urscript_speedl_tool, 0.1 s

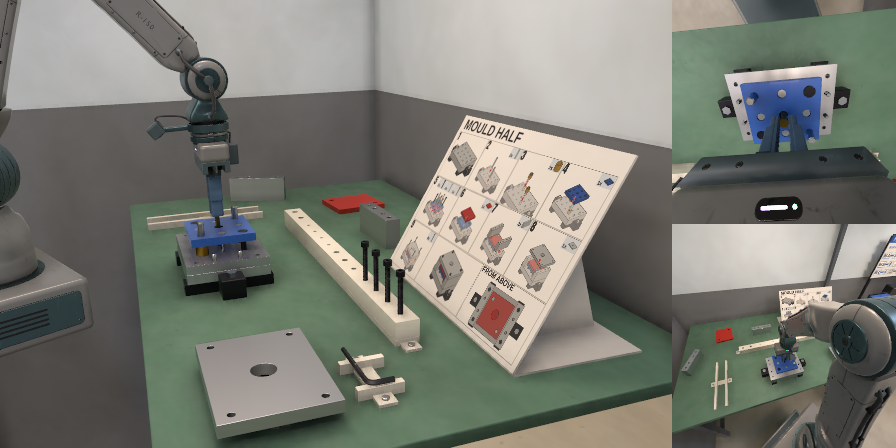R -219 292 1091, 1 100 1, -32 0 95, 13. Base. Camera 1263, -1 29 96, 100 3 0

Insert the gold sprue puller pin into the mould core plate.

speedl(in_tool([0.000, 0.000, 0.044, 0.00, 0.00, 0.00]), a=5)
rq_move(255)
set_base([0.000, 0.000, 0.00])
